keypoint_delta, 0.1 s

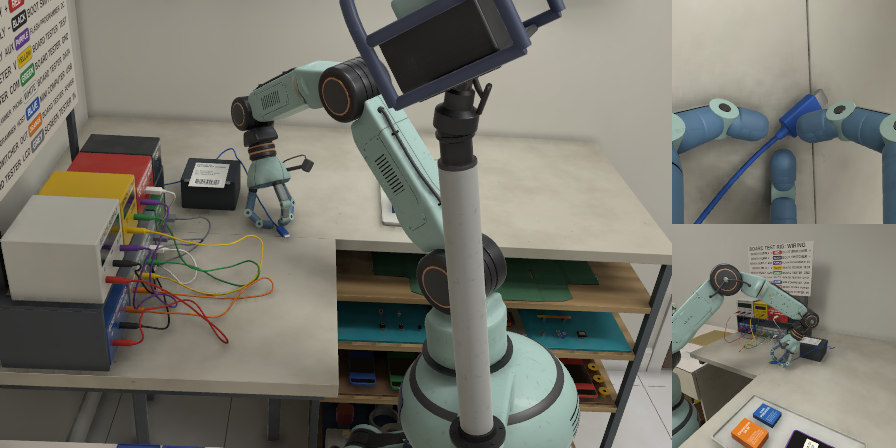R -72 825 1383, 27 84 -46, -54 -27 -80, 22, tips 0 -20 133, 15 9 133, -17 9 133. Base. Camera 1683, 3 51 86, 100 -6 0

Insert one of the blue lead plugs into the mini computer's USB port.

R499501496505502505503498496t500499501i500499500m500500501 B500500500
